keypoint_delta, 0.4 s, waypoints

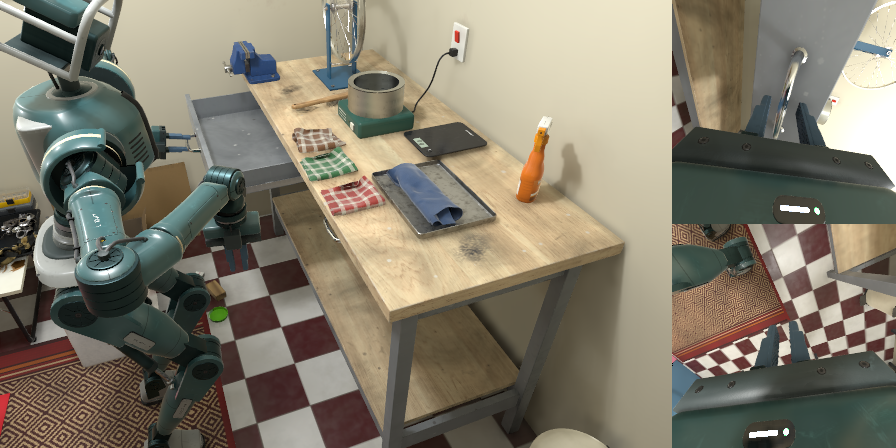R -218 725 805, 0 100 0, 99 0 17, 16. L -550 866 1616, 92 22 33, 20 -98 8, 36. Base. Camera 1647, -1 61 79, 100 1 0

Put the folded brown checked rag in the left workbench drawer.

R500499499500501501500500502 L477492490501499500501499500 B500500500
